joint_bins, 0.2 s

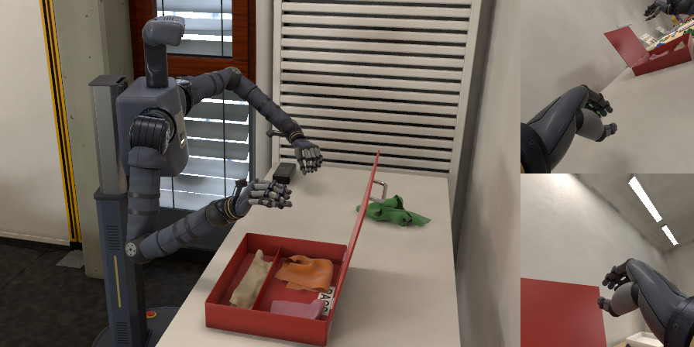R joints -7 15 32 126 -53 -15 95, 471 -510 1124, 95 -32 -5, -10 -43 90, 24, tips 15 28 124, 21 66 125, 4 66 125, -12 67 122, -28 69 109. L joints 93 63 -126 91 15 36 68, 540 226 907, 16 -54 -83, -47 69 -55, 21, tips 15 -28 125, 21 -64 126, 4 -65 126, -13 -64 121, -28 -67 110. Torso joints 682. Base. Camera 482 -1882 1747, -5 92 -38, 100 6 0

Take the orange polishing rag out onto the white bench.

128 139 117 132 172 98 92 63 128 128 128 128 128 128 128 128 128 128 128 128 128 128 128 129 128 128 128 128 128 129 55 128 128 128 128 128 128 128 128 128 128 128 128 128 128 128 127 128 128 128
